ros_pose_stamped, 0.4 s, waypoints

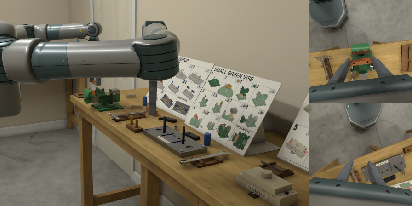R 524 -256 188, 0 0 -100, 50 87 0, 52. L 582 446 147, 0 -1 -100, -2 100 -1, 75. Base. Camera -81 -1322 535, 48 84 -26, 87 -49 2
right_pose: {position: {x: 0.5241, y: -0.2557, z: 0.1884}, orientation: {x: -0.260, y: -0.966, z: 0.000, w: 0.001}}
right_gripper: {position: 0.0516}
left_pose: {position: {x: 0.5818, y: 0.4461, z: 0.1472}, orientation: {x: 0.009, y: -1.000, z: 0.004, w: 0.001}}
left_gripper: {position: 0.0754}
base: {forward: 0.0000, left: 0.0000, turn_left: 0.000}

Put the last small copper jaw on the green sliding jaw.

right_pose: {position: {x: 0.5247, y: -0.2563, z: 0.1878}, orientation: {x: -0.260, y: -0.966, z: 0.000, w: 0.001}}
left_pose: {position: {x: 0.5802, y: 0.4511, z: 0.1440}, orientation: {x: -0.001, y: -1.000, z: 0.001, w: 0.003}}
left_gripper: {position: 0.0654}
base: {forward: -0.0001, left: 0.0002, turn_left: 0.001}
